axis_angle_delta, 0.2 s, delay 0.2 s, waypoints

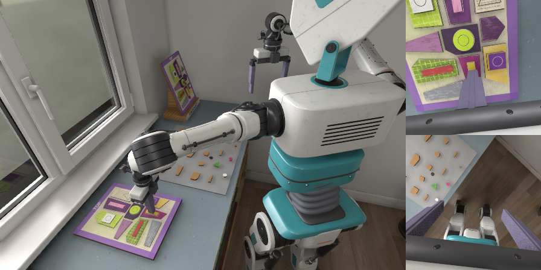R 371 41 1151, 0 0 -100, 0 -100 0, 128. L 131 596 799, 0 0 -100, 87 -49 0, 0. Base. Camera -491 485 1590, 80 -14 -59, -21 -98 -4

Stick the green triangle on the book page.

right position: -0.1 -0.1 0.0; rotation: 0.84 -0.50 0.21 0.1
left position: 3.2 -5.0 2.0; rotation: -0.32 -0.86 -0.39 0.5; gripper: 5.0
base: 0.0 0.0 0.0
